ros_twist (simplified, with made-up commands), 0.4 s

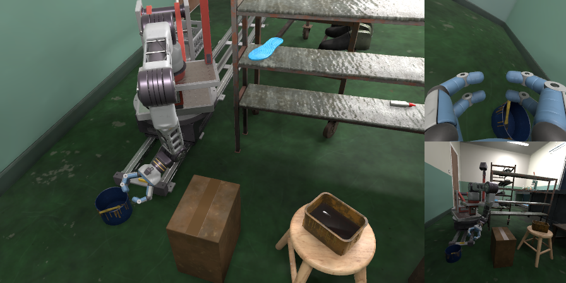R 727 -195 273, 50 -78 -38, -60 -63 50, 34, tips 19 -25 130, 18 25 131, -18 25 131, -18 -25 131. Base. Camera 1564 101 1228, -75 4 -66, 11 99 -7

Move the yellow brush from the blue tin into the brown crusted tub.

twist: {linear: {x: -0.046, y: -0.144, z: -0.131}, angular: {x: -0.21, y: 0.16, z: -0.64}}
gripper: {position: 0.035}
thumb: {thumb_x: 0.000, thumb_y: 0.000, thumb_z: 0.000}
index: {index_x: 0.000, index_y: 0.000, index_z: 0.000}
middle: {middle_x: 0.000, middle_y: 0.000, middle_z: 0.000}
ring: {ring_x: 0.000, ring_y: 0.000, ring_z: 0.000}
cmd_vel: {linear: {x: 0.000, y: 0.000}, angular: {z: 0.000}}
